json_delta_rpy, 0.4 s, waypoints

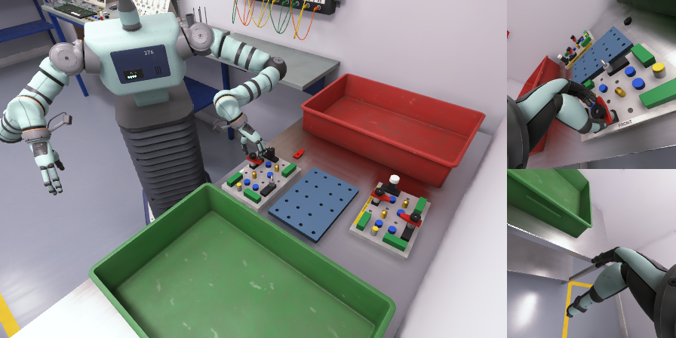R 509 -291 192, 0 0 -100, 100 0 0, 81, tips 13 -10 103, 18 89 104, 3 90 105. L 473 299 81, -1 0 -100, -68 -73 0, 35, tips 12 -15 105, 20 -63 105, 6 -63 105. Base. Camera 1290 37 783, -71 23 -67, 33 94 -3

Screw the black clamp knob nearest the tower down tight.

{"right": {"position": {"x": -0.1, "y": 0.0, "z": 0.1}, "rotation": {"roll": -0.4, "pitch": 0.1, "yaw": 0.1}, "thumb": {"thumb_x": -0.1, "thumb_y": 0.0, "thumb_z": 0.0}}, "left": {"position": {"x": 0.0, "y": -0.1, "z": -5.1}, "rotation": {"roll": 0.0, "pitch": -0.5, "yaw": -0.3}, "grip": 0.43, "thumb": {"thumb_x": 0.0, "thumb_y": -1.9, "thumb_z": 0.0}, "index": {"index_x": 0.0, "index_y": 1.5, "index_z": 0.0}, "middle": {"middle_x": 0.0, "middle_y": 1.5, "middle_z": 0.0}}, "base": {"forward": 0.0, "left": -0.5, "turn_left": 0.0}}
